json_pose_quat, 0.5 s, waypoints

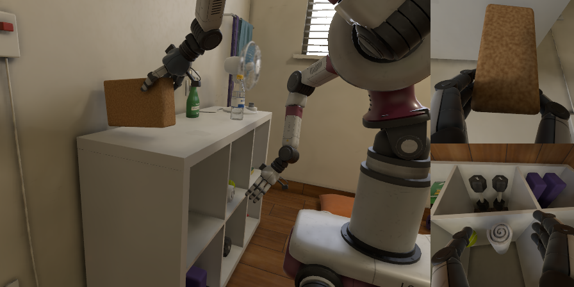R 477 -328 476, 55 15 -82, -13 99 9, 107, tips 0 -64 145, 23 62 147, 0 61 147, -23 61 147. L 728 83 938, 72 -1 -69, 3 100 2, 70, tips 0 47 145, 23 -40 146, 0 -40 147, -23 -40 147. Camera 209 826 997, 37 -90 -25, -92 -39 6
{"right": {"position": [0.477, -0.328, 0.476], "rotation": [0.292, -0.052, 0.953, 0.061], "gripper": 0.107, "thumb": [0.000, -0.064, 0.145], "index": [0.023, 0.062, 0.147], "middle": [0.000, 0.061, 0.147], "ring": [-0.023, 0.061, 0.147]}, "left": {"position": [0.728, 0.083, 0.938], "rotation": [0.394, 0.019, 0.919, 0.000], "gripper": 0.070, "thumb": [0.000, 0.047, 0.145], "index": [0.023, -0.040, 0.146], "middle": [0.000, -0.040, 0.147], "ring": [-0.023, -0.040, 0.147]}}

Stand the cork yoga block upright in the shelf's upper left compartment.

{"right": {"position": [0.476, -0.329, 0.476], "gripper": 0.108, "middle": [0.000, 0.062, 0.147], "ring": [-0.023, 0.062, 0.146]}, "left": {"position": [0.565, 0.061, 0.992], "rotation": [0.319, 0.259, 0.903, -0.124], "gripper": 0.055, "thumb": [0.000, 0.013, 0.138], "index": [0.023, -0.021, 0.144], "middle": [0.000, -0.020, 0.144], "ring": [-0.023, -0.020, 0.144]}}
